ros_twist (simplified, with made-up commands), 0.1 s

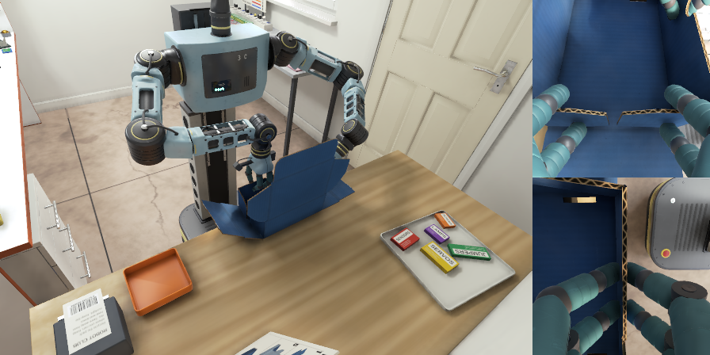R 372 -37 839, -1 0 -100, -100 -1 1, 0, tips 19 -6 130, 19 6 131, -19 6 130, -19 -6 130. L 442 120 843, -2 -72 -69, -100 -1 4, 77, tips 19 43 131, 19 -50 130, -19 -39 131, -19 43 131. Base. Camera 981 -432 1513, -62 43 -66, 53 85 5

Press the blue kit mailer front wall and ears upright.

right_twist: {linear: {x: 0.000, y: 0.000, z: 0.000}, angular: {x: 0.00, y: 0.00, z: 0.00}}
right_gripper: {position: 0.000}
right_thumb: {thumb_x: 0.000, thumb_y: 0.000, thumb_z: 0.000}
right_index: {index_x: 0.000, index_y: 0.000, index_z: 0.000}
right_middle: {middle_x: 0.000, middle_y: 0.000, middle_z: 0.000}
right_ring: {ring_x: 0.000, ring_y: 0.000, ring_z: 0.000}
left_twist: {linear: {x: 0.003, y: -0.015, z: 0.000}, angular: {x: 0.02, y: -0.04, z: -0.01}}
left_gripper: {position: 0.078}
left_thumb: {thumb_x: 0.000, thumb_y: 0.000, thumb_z: 0.000}
left_index: {index_x: 0.000, index_y: 0.014, index_z: 0.002}
left_middle: {middle_x: 0.000, middle_y: -0.009, middle_z: 0.000}
left_ring: {ring_x: 0.000, ring_y: 0.000, ring_z: 0.000}
cmd_vel: {linear: {x: 0.000, y: 0.000}, angular: {z: 0.00}}
